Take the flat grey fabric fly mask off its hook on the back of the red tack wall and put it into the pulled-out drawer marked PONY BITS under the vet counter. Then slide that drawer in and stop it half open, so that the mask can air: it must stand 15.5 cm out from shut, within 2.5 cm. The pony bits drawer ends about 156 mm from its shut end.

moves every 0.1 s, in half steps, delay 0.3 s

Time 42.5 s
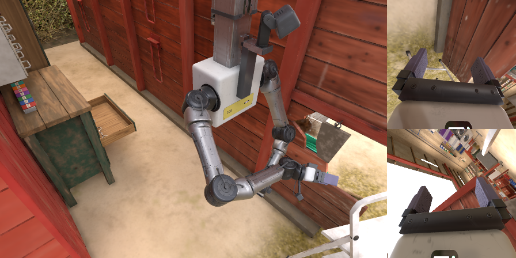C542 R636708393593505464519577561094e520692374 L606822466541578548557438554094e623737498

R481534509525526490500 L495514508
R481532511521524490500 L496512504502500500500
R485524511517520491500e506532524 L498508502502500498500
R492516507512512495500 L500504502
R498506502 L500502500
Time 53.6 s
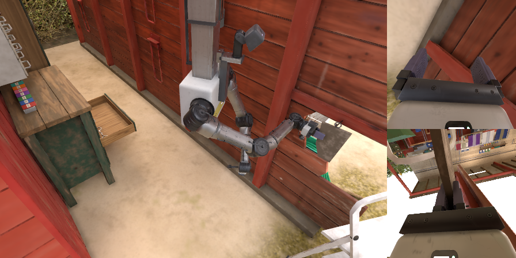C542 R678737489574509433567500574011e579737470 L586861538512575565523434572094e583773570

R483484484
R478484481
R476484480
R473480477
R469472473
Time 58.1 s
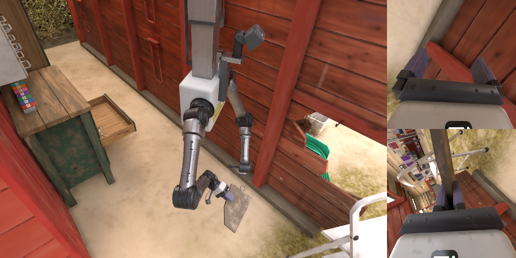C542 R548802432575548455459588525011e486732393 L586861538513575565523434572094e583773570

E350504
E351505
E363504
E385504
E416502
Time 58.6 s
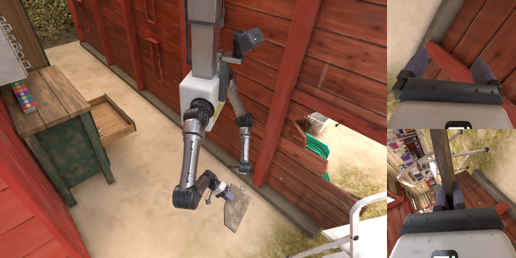C542 R548802432575548455459588525011e486732393 L586861538512575565523434572094e583773570

E451501
hold
hold
hold
hold
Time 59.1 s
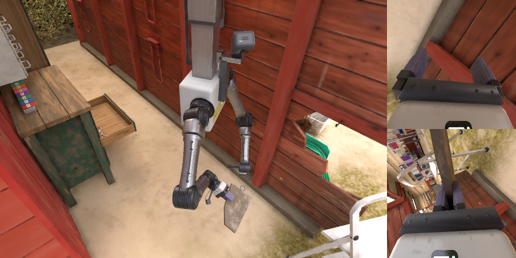C542 R548802432575548455459588525011e486732393 L586861538512575565523434572094e583773570

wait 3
B500500497
B500500492
B500500486
B500500480
B500500475
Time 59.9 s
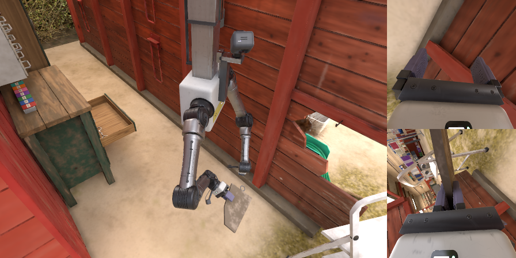C542 R547802432575548455459588525011e486732393 L586861538513575565523434572094e583773570

B500500470
B500500465
B500500460
B500500455
B500500450
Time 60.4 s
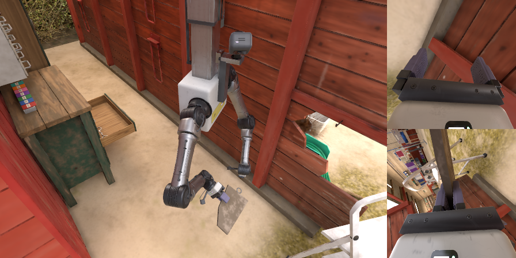C542 R539802430571548449461588528011e475732395 L586861532518575564529434570094e586773564

B500500446
B500500442
B500500437
B500500433
B500500430
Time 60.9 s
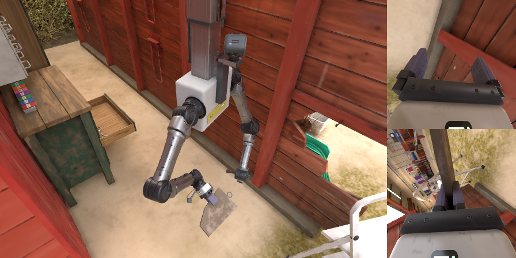C542 R521802426561548437467588535011e451732404 L584861519529575559540434564094e590773550

B500500428
B500500425
B500500422
B500500419
B500500417
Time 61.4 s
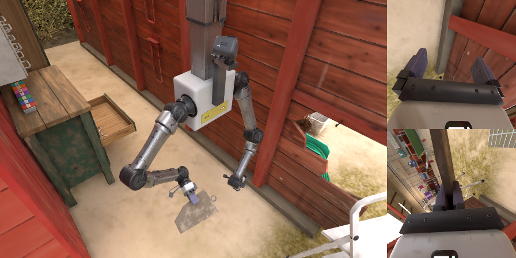C542 R493802427544548424477588542011e420732423 L578861501543575550555434551094e592773530

B500500416
B500500415
B500500414
B500500413
B500500413
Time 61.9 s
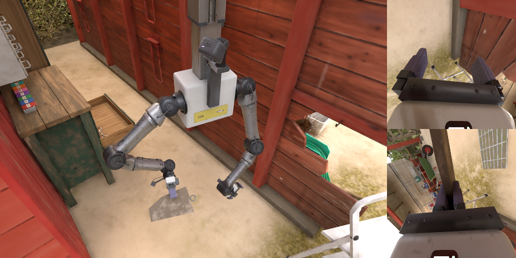C542 R462802438519548414490588547011e391732456 L565861482556575535568434532094e587773506

B500500414
B500500414
B500500415
B500500416
B500500418
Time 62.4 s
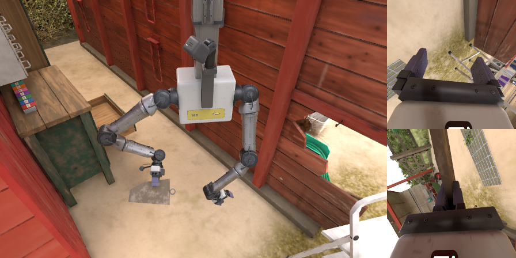C542 R434802459490548413506588548011e373732498 L546861468564575515575434509094e574773483

B500500420
B500500422
B500500424
B500500428
B500500432
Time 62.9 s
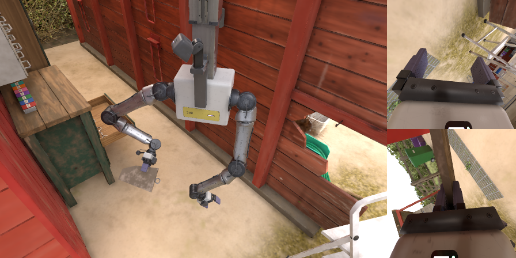C542 R414802486464548420520588544011e368732543 L524861460566575495574434485094e555773466

B500500435
B500500438
B500500442
B500500446
B500500451
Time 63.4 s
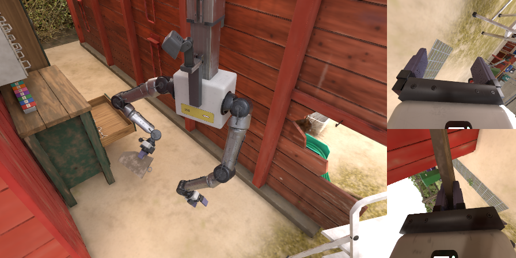C542 R405802514444548433531588537011e376732581 L504861460562575478567434466094e536773457

B500500456
B500500461
B500500466
B500500471
B500500476
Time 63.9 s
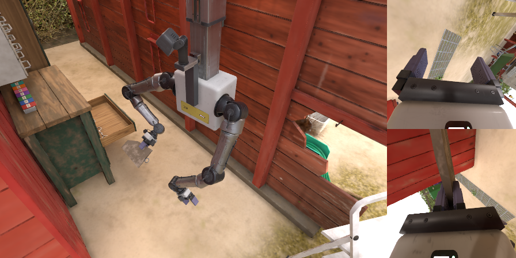C542 R403802535432548445538588530011e388732606 L489861463556575466559434454094e520773454

B500500482
B500500487
B500500493
hold
hold
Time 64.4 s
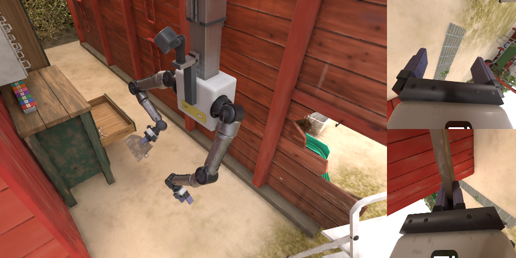C542 R404802546426548452541588526011e396732619 L482861465553575460554434448094e512773453

hold
B500496500
B500488500
B499477500
B499466500
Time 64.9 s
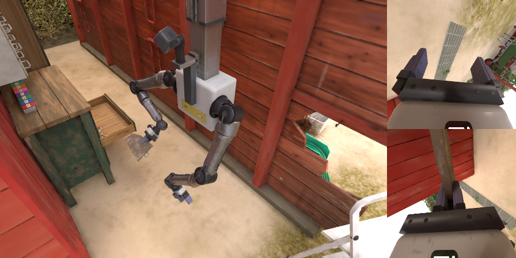C542 R404802547426548453541588525011e397732620 L481861466552575460554434447094e511773453

B499457500
B498449500
B498443500
B499438500
B498435500
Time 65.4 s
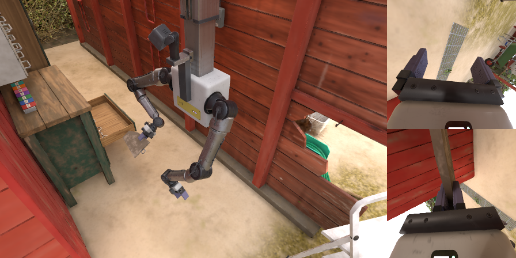C542 R396803558426548453541588525011e388732631 L473861476552575460554434447094e502773464

B497433501
B498432501
B499433500
B498437500
B498442501
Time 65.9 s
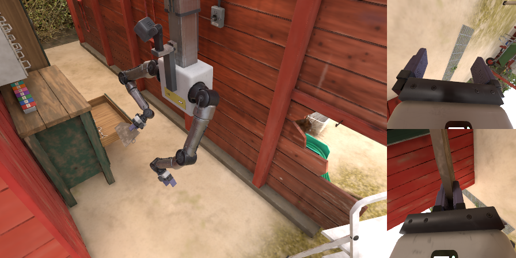C542 R374802584426548453541588525011e367732657 L451861502552575460554434447094e481773490

B498448501
B498455500
B499464500
B500474500
B500486500
